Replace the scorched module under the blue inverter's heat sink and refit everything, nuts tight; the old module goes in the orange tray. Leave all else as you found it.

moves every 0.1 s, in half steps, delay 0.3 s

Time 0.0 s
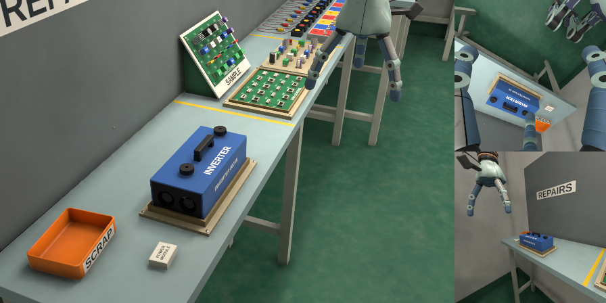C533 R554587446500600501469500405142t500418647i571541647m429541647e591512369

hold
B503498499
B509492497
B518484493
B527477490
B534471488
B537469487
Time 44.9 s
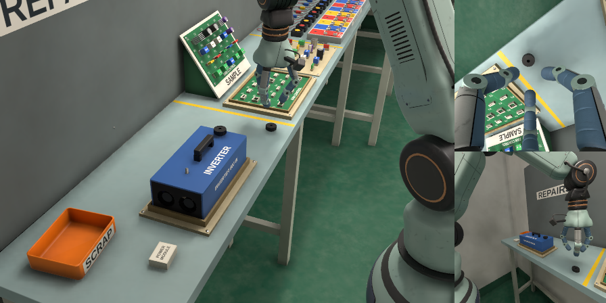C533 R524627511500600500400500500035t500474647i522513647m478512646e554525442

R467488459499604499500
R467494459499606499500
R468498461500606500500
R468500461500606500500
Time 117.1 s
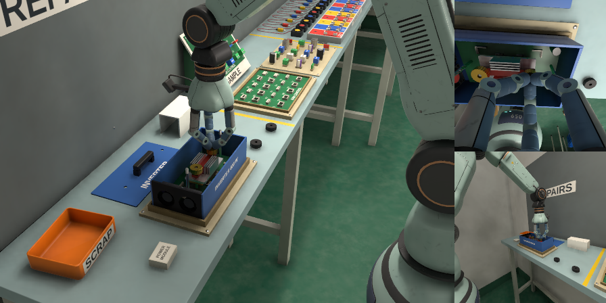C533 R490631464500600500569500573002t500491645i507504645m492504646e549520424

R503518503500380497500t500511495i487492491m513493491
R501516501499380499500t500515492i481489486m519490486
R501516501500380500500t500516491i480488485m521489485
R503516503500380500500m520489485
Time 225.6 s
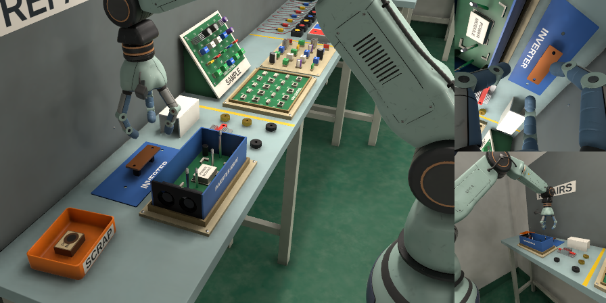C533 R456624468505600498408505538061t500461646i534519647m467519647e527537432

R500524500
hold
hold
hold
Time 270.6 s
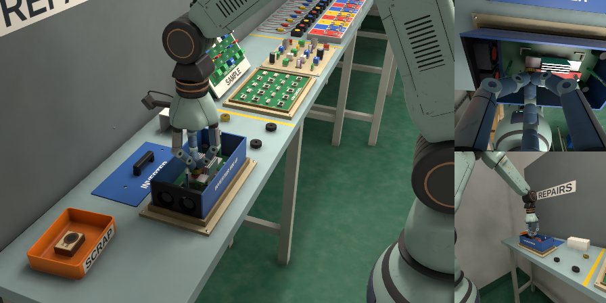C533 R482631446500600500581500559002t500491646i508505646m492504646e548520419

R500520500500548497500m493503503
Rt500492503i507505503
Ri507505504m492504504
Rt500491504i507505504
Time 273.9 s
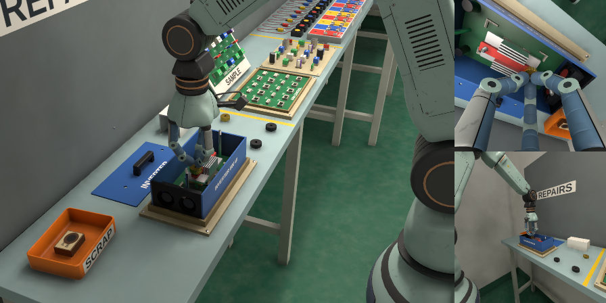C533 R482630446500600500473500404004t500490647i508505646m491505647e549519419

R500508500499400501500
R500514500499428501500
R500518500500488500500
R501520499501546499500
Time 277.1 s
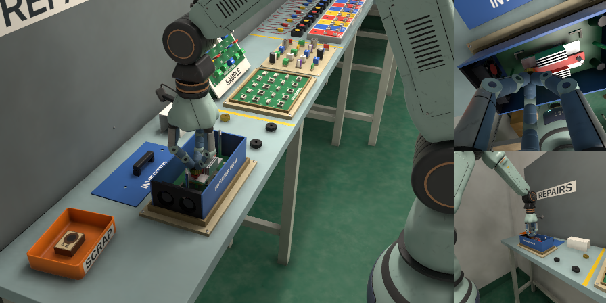C533 R482631446499600500598501519002t500491646i508505646m492505646e548520419

Rt500492503m493503503
R501520501499502499500
Rt500491504m492504504
Ri507505504
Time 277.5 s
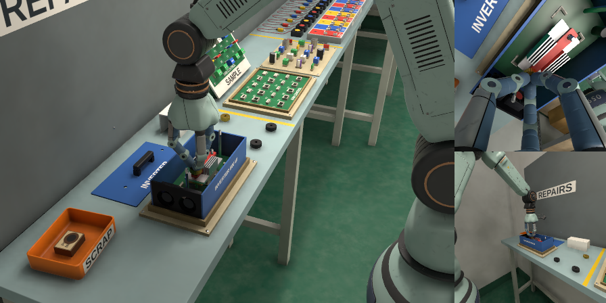C533 R482631446499600501599501483002t500491646i508505646m492504646e548520419

R500516500t500487504i511507504m489506504
R500506500t500486504m488507504
R500494500500496497500t500486504i512507504m488507504
R501492499500472497500t500501499m490506503
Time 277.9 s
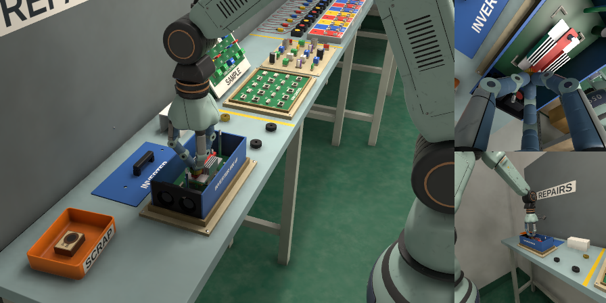C533 R482631446499600500598501483003t500491646i508505646m492504646e548520419

R501494499500442500500t500509497i496497498m503499499
R500498500499412501500t500512496i489493495m512494495
R499500501499392501500t500508498i490493497m510494497
R500500500500384500500t500504498i493495497m508495496
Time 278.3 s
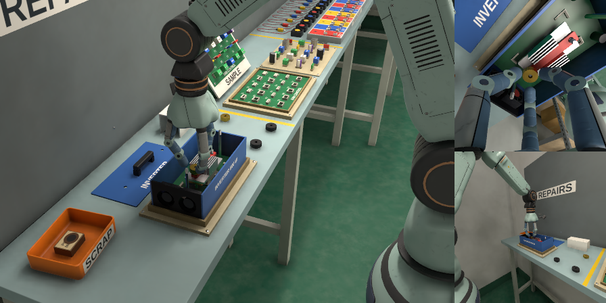C533 R482630446500600500600500498028t500480649i519512650m480511650e549520419

R500500500500382500500t500502500i498498500m502499500
R500500500500382500500t500503499i497498498m504498498
R501500501500382500500t500499501i501501501m498501501
R500500500499382499500t500502499i496498498m504498498
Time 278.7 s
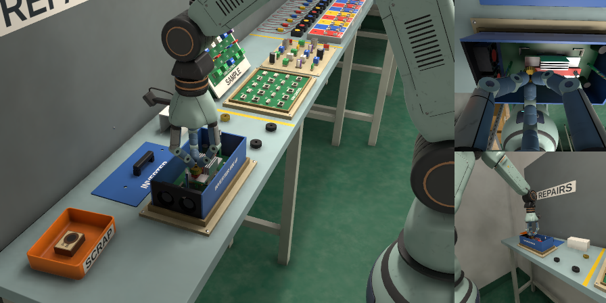C533 R482630446500600500571500570005t500490646i509505646m491505646e549520419

R500500500497384500500t500498501i502501501m498501501
R500500500499382501500t500503499i496498498m504498498
R500500500500382500500t500507497i492496496m508495496
R500500500500382500500t500510495i488493493m512493493
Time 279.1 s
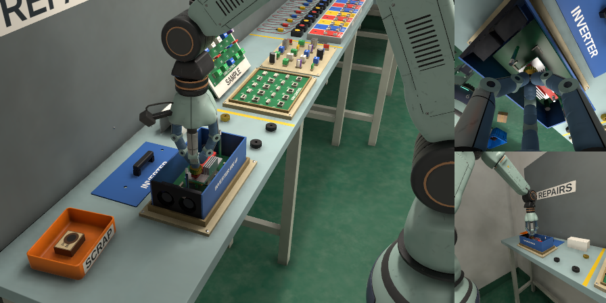C533 R482630446500600500490500600002t500491646i507504645m492504645e549520419

R500502500499382499500t500498501i502501502m498501502
R500500500499382499500
R500500500500382500500
R500500500499382501500
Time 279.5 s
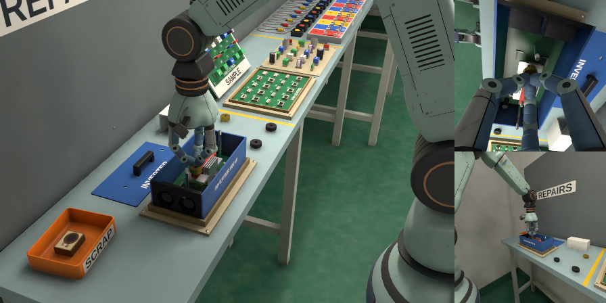C533 R482630446500600500417500555000t500493645i506503645m494503645e549519419

R500500500499382501500
R500500500500382500500
R500500500500382500500
R500500500500382500500
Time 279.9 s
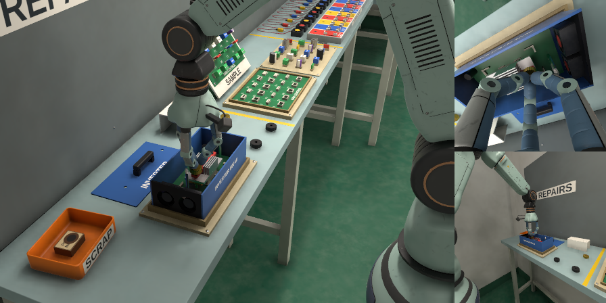C533 R482630446500600500405500470003t500490646i508505647m492505647e549519419

R500500500500382500500
R500500500500382500500
R500500500500382500500
R500500500500382500500
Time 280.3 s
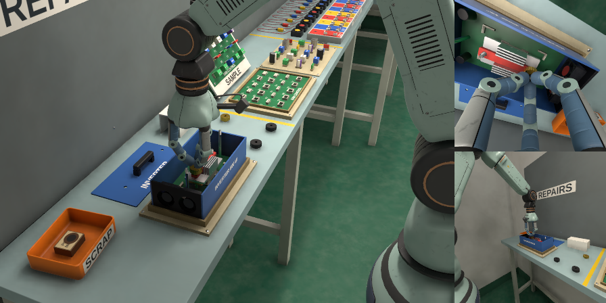C533 R482630446500600500463500407003t500490646i508505647m492505647e549519419

R500502500499384499500
R500508500499402499500
R500516500500430500500
R500518500500484500500
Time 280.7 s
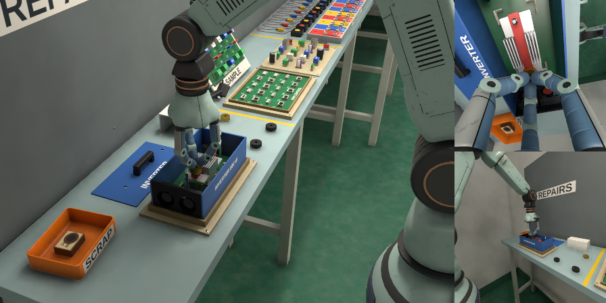C533 R482630446500600500549500413004t500490646i508505647m492505647e549519419

R500518500500540500500
R500520500500580500500
R501520499500602500500m498501501
R501518499500610500500i502501501
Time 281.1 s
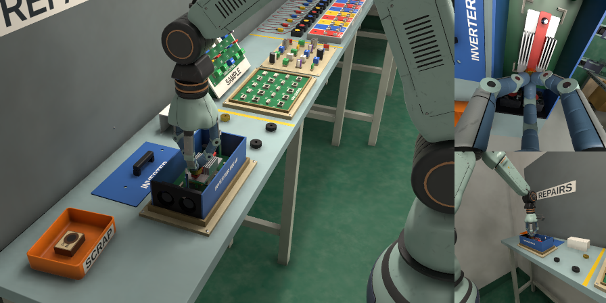C533 R482631446500600500574500433002t500491646i508504646m492504646e548520419

R501518499500612497500t500498502
R500518500499610499500i502502502m497501502
R501518499499610499500
R501518499499612499500t500497502i502502502
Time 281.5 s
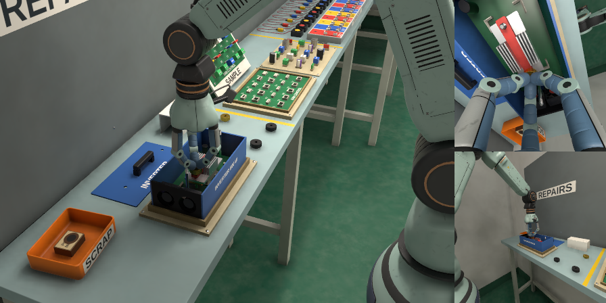C533 R482632446499600501509501400001t500491646i508504646m493504646e548520419

R501520499499612499500m496501502
R501520499499612499500t500496502
R500520497499612499500i503503502
R500520497499612499500
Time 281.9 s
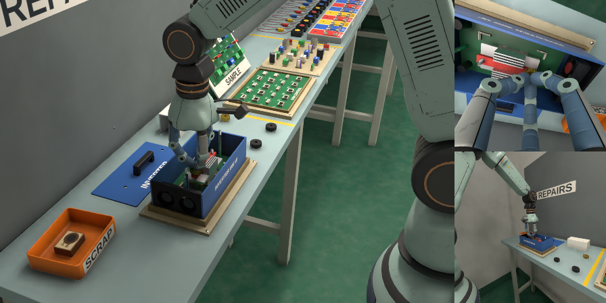C533 R482632446499600500434500425001t500492646i508504646m493505646e548520419

R500520497500612500500t500496503m495502503
R499520499500614500500t500495503i503504503
R499520499499612499500i504504503
R499520499499612499500m494502503
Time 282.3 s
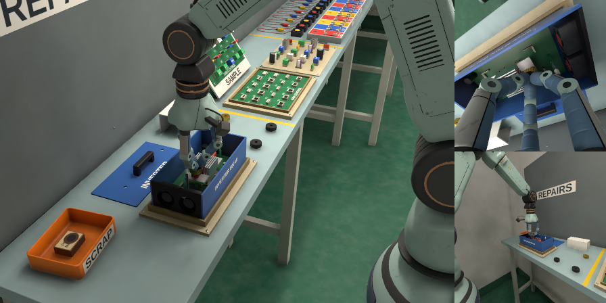C533 R482632446500600500400500497001t500491646i508504646m493504646e548520419

R500520500500608500500t500494503
R500520500500594500500
R500520500500574500500
R500520500500544500500i505505503m493503503
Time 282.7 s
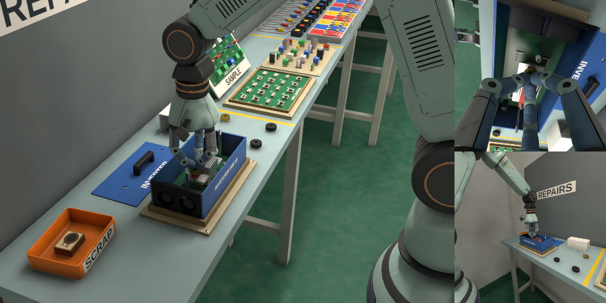C533 R482632446500600500429500571001t500491646i508504646m493504646e548520419

Rt500493503
hold
hold
R499506501t500488503i510508503m489505503
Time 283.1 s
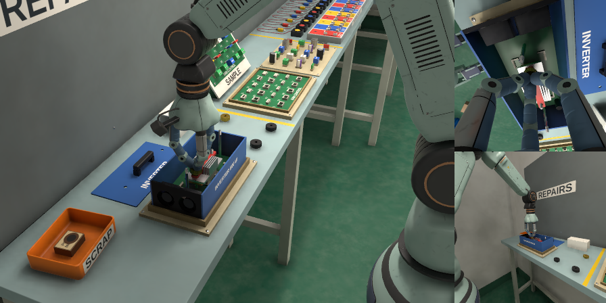C533 R482632446499600500466500594002t500491646i508504646m492504646e548520419

R500492500t500487503m488506503
R500474500i510507503m489506503
R500460508500498500500t500498499i505502500m496503500
R506456538500482500500t500493498i508503498m494505498
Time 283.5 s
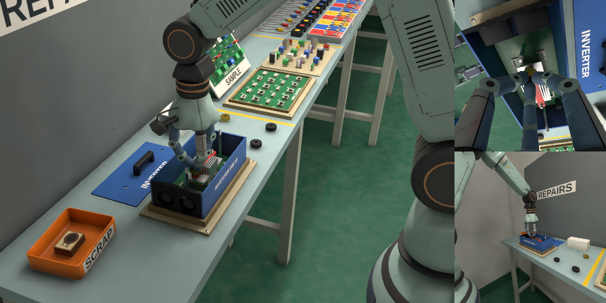C533 R482631446500600500466500594013t500485648i511508647m487506647e549520419

R511462569500466500500t500494498i506502498m496503498
R516478590500456500500
R518494602501450499500
R518500608501448499500
